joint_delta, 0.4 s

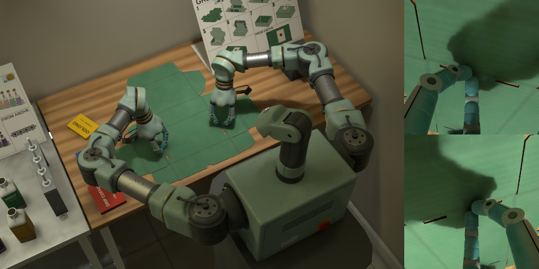R joints 87 24 -98 83 -104 92 70, 510 -73 820, -19 17 -97, -73 63 26, 73, tips 0 -116 123, 8 4 147, -8 4 147. L joints 83 35 -91 85 -112 101 56, 514 167 820, -20 -17 -97, 75 61 -26, 73, tips 0 116 124, 7 -4 147, -7 -4 147. Torso joints 299. Base. Camera -495 460 2262, 55 -25 -80, -46 -89 -4

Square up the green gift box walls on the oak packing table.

R483583512718463472663501t500498498i500500500m500500500 L474557518691482486631499t500501499i500500500m500500500 B500500500
